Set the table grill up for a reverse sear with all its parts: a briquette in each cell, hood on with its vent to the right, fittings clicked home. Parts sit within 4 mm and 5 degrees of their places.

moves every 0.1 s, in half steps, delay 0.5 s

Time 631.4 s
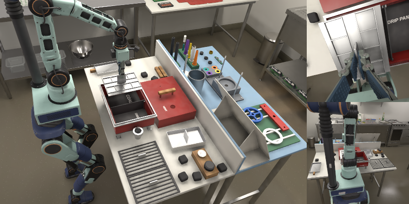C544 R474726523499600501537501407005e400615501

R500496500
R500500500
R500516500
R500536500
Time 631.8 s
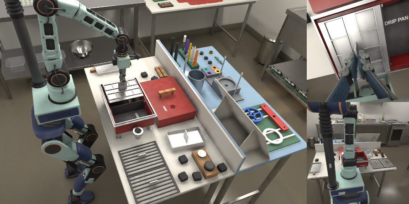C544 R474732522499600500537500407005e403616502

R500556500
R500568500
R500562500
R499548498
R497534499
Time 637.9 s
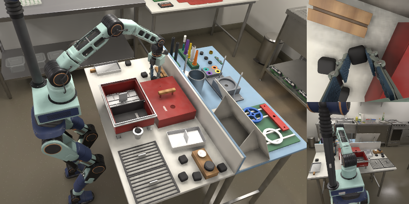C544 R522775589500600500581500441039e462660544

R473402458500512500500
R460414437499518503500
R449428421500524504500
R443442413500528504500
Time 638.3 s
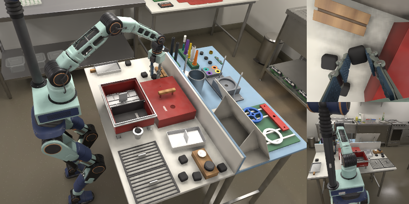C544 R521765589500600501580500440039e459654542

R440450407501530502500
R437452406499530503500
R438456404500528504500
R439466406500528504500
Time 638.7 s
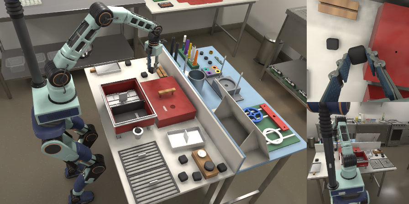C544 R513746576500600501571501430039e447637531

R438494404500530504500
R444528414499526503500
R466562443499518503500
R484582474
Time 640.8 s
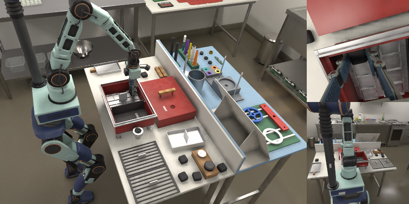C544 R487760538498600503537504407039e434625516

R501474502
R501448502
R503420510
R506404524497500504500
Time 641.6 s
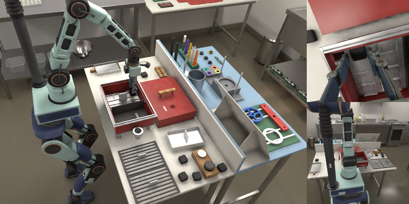C544 R488750539499600504537504407044e427622514

R536516621493496513500
R536526619495496512500
R536530619494498510500
R535536615494498510500
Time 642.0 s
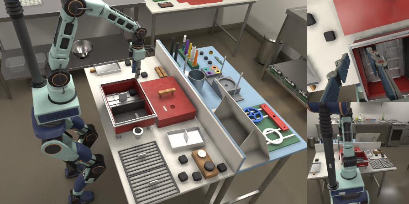C544 R493734555493600500538503407044e430624519

R532552608496496509500
R529572593497498508500
R521592566498500505500
R511598535499500503500
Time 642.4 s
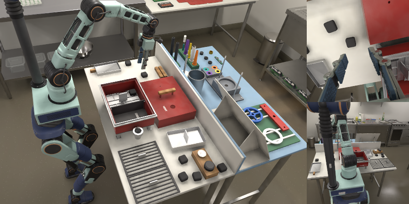C544 R501738581483598493540501408054e447640537

R505580513
R502554504
R500528500
R500510500
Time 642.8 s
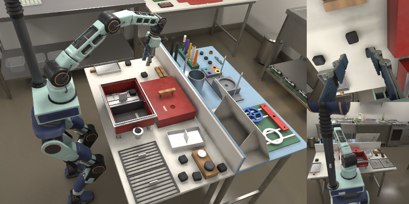C544 R507753600476597489541500409054e459665552

hold
hold
R500520500500492500500
R499538498500488500500
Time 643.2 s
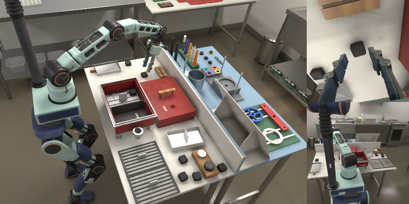C544 R508765602476596489541500409054e461672554

R498538501500492500500
R500528500
R500520500
R500512500500500500460
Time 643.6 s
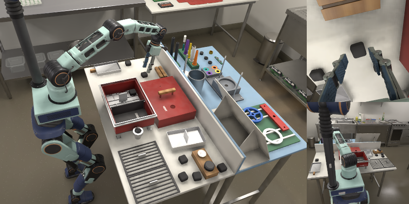C544 R508767602477597489543500410054e462673555

R500506500500500500460
R500502500500500500460
R500500500500500500460
R500500500500500500490
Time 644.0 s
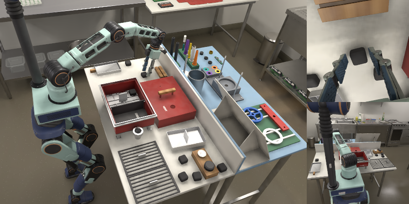C544 R508774602477597488546500411054e462676556

R500500500500500500490
R500496500500500500490
R500474500
R499446498
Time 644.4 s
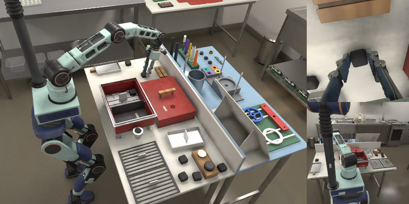C544 R508775602477597488546500411039e462677556

R494416489
R490394476
R481392451501502502500
R473404431501504502500
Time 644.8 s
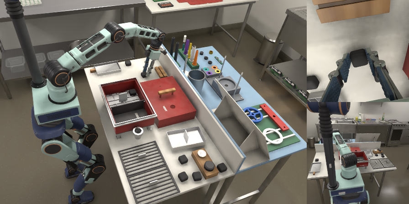C544 R508772602477597488546500411039e462675556

R464422410498504501500
R457440396496504502500
R454458386498506501500
R454468382499506503500
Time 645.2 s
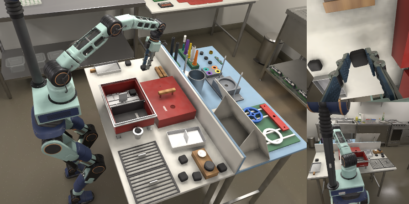C544 R505751596477597489546501411039e457659549

R453470380497506504500
R455472384496506502500
R454480382498506501500
R455496384
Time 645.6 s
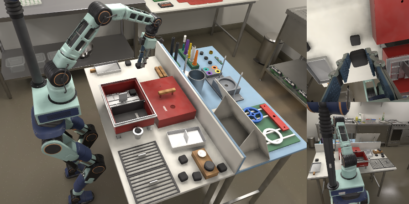C544 R496738575478597490543500409039e446637534

R467536411497504504500
R479568443
R491570473
R496552488499500498500
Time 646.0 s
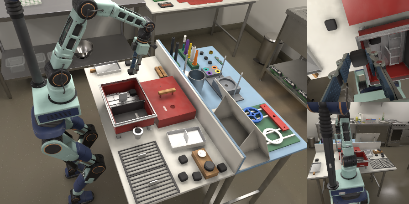C544 R485732549477597491538501408039e432625519

R499528498
hold
R500500500
hold
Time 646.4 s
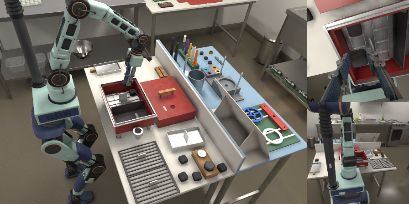C544 R480743535475596491537501407039e432624516

R500502500
R500510500
R502524499
R502542499
R500550500
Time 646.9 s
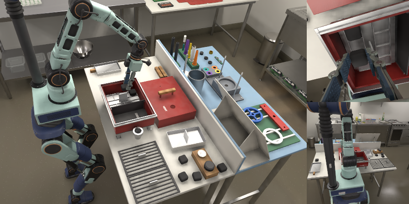C544 R480747535476597491537500407039e433624517

R500546500
R500534500
R500520500
R500512500500500500510
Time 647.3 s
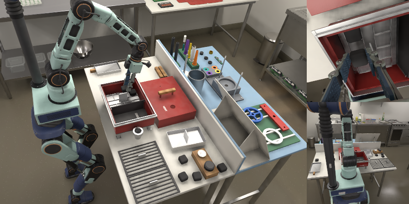C544 R480752535476597491537500407039e436626518

R500506500500500500505
hold
R500500500
R500496500
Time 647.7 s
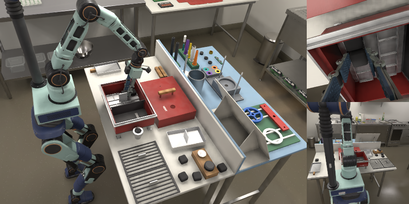C544 R480760535476597491537500407039e440629520

R500476500
R500448500
R500418500
R499398507
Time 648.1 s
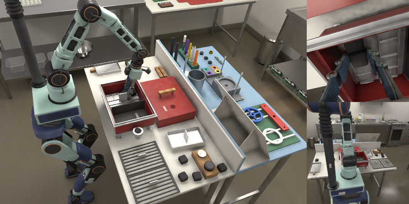C544 R480761535476597491537500407044e441629520

R498398535
R495422568500500500500
R495466598500500500500
R493506616502502499510
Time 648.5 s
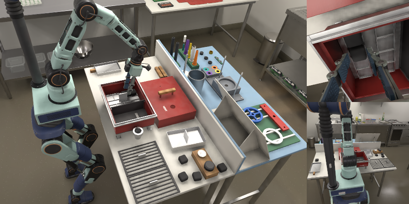C544 R480750535476597491537500407044e435625517

R493528624501502497500
R492532626
R490532623503502496500
R491534625e519536567
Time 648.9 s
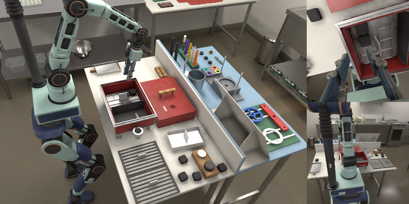C544 R479733548477597491537500407044e428623518

R492532622503502496500
R493532624
R494532621504500495500
R493534624504502495500
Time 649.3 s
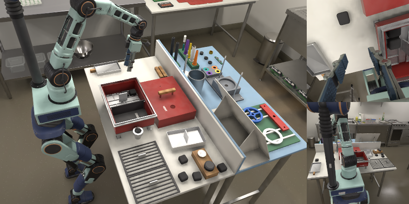C544 R478740575479597491535499406054e435629531

R492534622
R494538618503502496500
R495554602
R495566577
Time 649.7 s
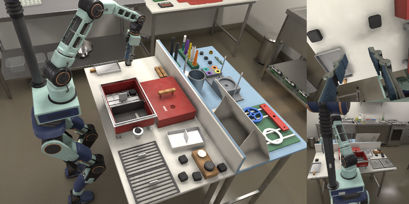C544 R477746602481598492535499406054e439640547

R498562539504500498500
R500548513
R502526499
hold
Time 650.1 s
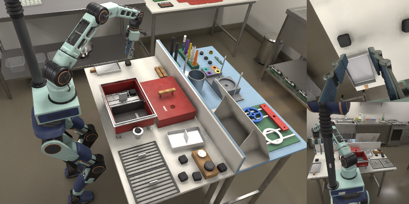C544 R475755627482598492534499406054e442658563

hold
hold
R499520498502502499500
R500538496
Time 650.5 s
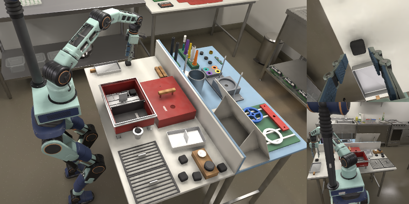C544 R475766632483598493534499406054e443665567

R500540496
R502530499
R500520500
R501512502500500500460
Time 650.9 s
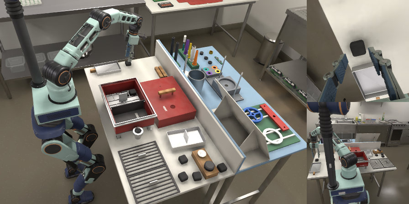C544 R475767632484598494533500406054e443665567

R500506500500500500460
R500502500500500500460
R500500500500500500460
R500500500500500500490
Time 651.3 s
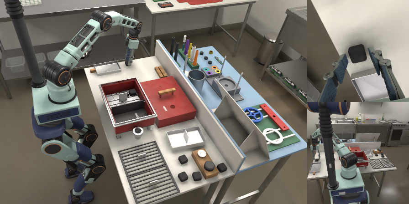C544 R475774631483598495533500406054e444668568

R500500500500500500490
R500496500500500500490
R499476498
R497454495
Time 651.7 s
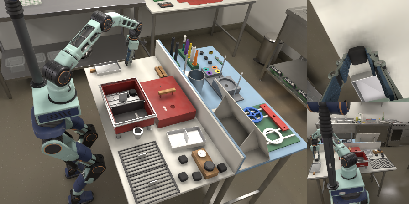C544 R475775631483598494533500406039e444668568

R494436471
R489434440
R486440413501498502500
R482452397
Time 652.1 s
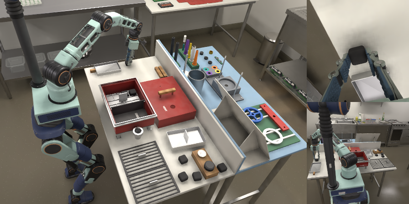C544 R475773631483598494533500406039e444667568

R481458390
R480460389498498501500
R481460386
R481460390
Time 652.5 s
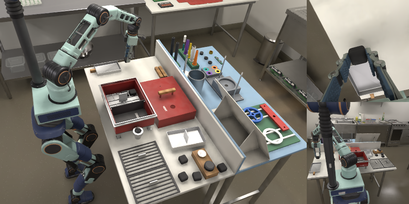C544 R473759619484599496533501406039e441650558

R480460389499498503500
R481460386
R482460388
R483460389496498502500
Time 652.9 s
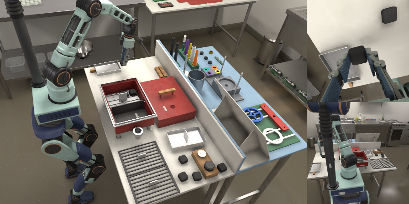C544 R468750595484599497534502406039e434633541

R483460389
R482462388498498501500
R480464384
R481474386499498503500
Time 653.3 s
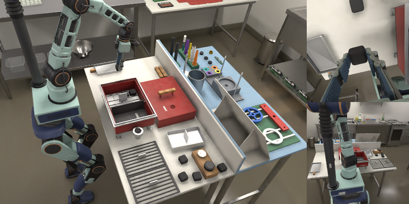C544 R464742570483599497535503406039e423622523

R483504391
R486538404
R492568437
R497582472
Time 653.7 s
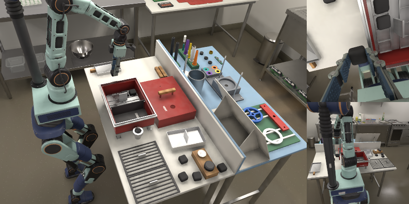C544 R459734546483599497536504407039e409616509

R501570493
R501548497
R499524498
hold
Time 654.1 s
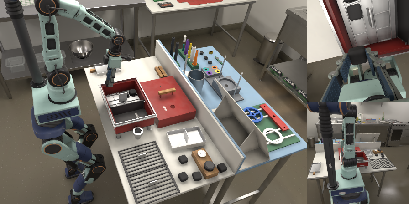C544 R455741526482598498536505407039e405616504

hold
hold
R504506503502498499500
R506516503
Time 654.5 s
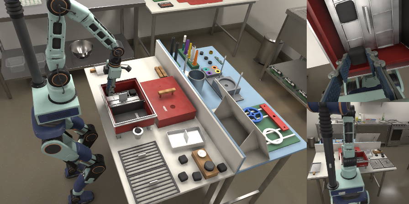C544 R455752525482598497536503407039e413617508

R503526501
R500530500
R500526500
R500520500
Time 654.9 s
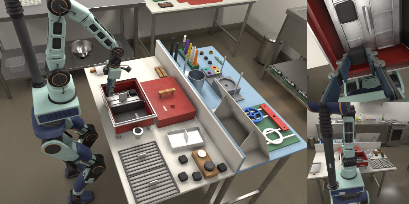C544 R456752525483598497537504407039e414617508

R500516500
R500510500500500500510
R500504500500500500505
hold
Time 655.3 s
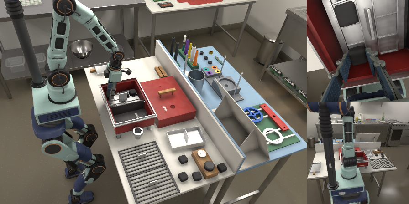C544 R456758525483598497537504407039e419619511

R500500500
R500496500
R500478500
R500452500
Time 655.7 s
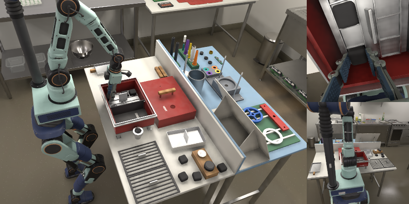C544 R456761525482598497537504407046e421619512

R500424504
R498406513
R496404536501500497500
R495414559503500492500
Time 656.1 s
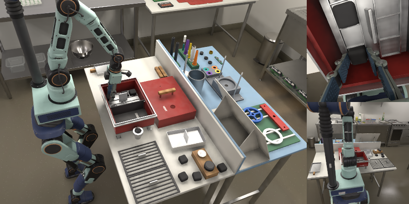C544 R456759525483598497537504407044e419619511

R492456588503500489500
R487500609505498488497
R476528614505498488500
R462534613506500486500
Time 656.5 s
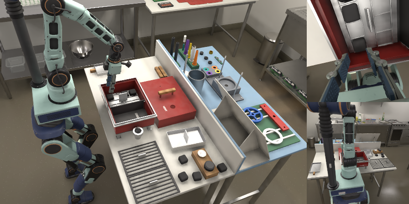C544 R456740529484599498537504407044e404616504

R448534602508500485500
R438534598508500485500
R429536592508498485500
R420538585508498485500
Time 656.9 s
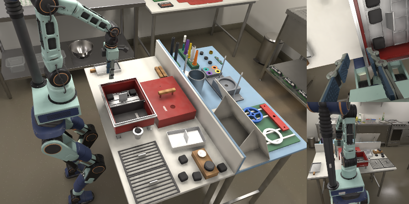C544 R453737550494600500538502408041e402616506

R415540579510498484500
R415542579509498482500
R422542584509500482500
R431542588510498484500
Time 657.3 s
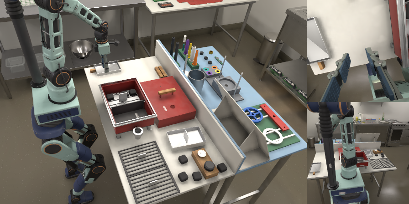C544 R440744572506600503539500408041e404616512

R443546580509498486500
R456552566508500489500
R477548537
R491542514
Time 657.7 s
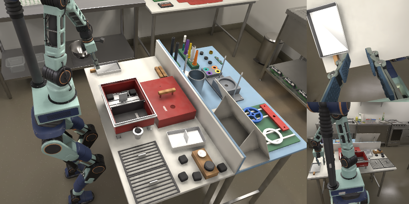C544 R423753589520598508539499408041e406619526

R501524502502498499500
hold
hold
hold
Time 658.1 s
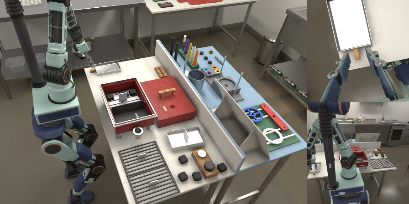C544 R413764603528595511540499408041e403626544

hold
hold
R498520496500504500500
R495540496501508502500
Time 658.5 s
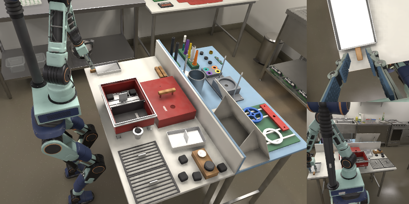C544 R413767603529595512541500409041e402628546

R495542498
R499532498500502500500
R500522500
R500514500500500500460
R500506500
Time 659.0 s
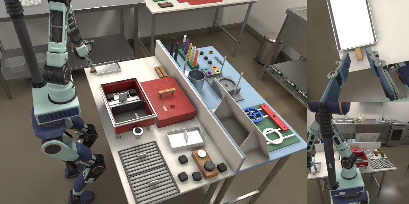C544 R413770603529595512539500408041e401630550

hold
hold
hold
hold
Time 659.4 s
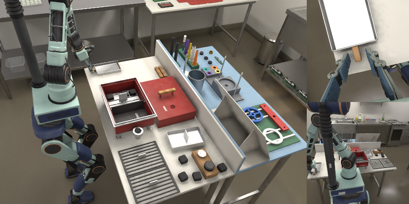C544 R413776603529595511537500407041e400632554

hold
hold
R500496500
R500480500
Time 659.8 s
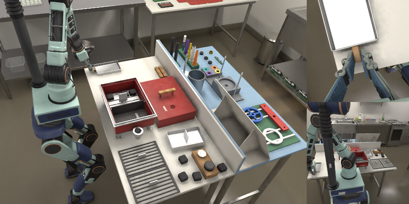C544 R413777603529595511537500407016e400633554

R500456500
R500428500
R500408500
R500396500
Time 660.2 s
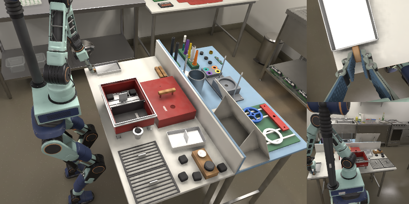C544 R413776603529595511537500407015e400632554

R501390502
R501398502
R500412500
R498434501
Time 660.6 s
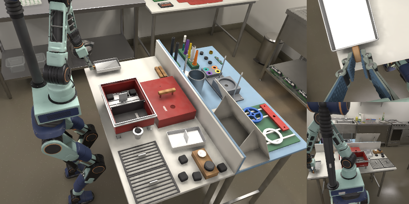C544 R413765603528595512537500407015e402625542

R500456500
R500478500
R500492500
hold
